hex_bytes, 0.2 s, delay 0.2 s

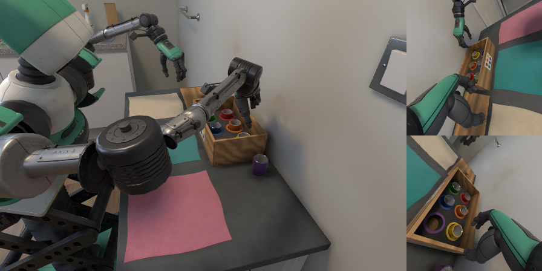R 144 377 652, 30 95 2, -1 -2 100, 55, tips 15 12 124, 24 82 125, 6 82 126, -10 41 66, -21 39 60. L -116 347 929, 6 99 9, -80 0 59, 54, tips 15 -12 124, 24 -81 125, 6 -81 125, -10 -41 66, -21 -40 59. Base. Camera 1312, 1 56 83, 100 -2 0

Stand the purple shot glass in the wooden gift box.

7CE78081785183A94C6C78008008008008008008008008008008008008008008008008008008008008006E9800800800800800800800800800800800800800800800800800800
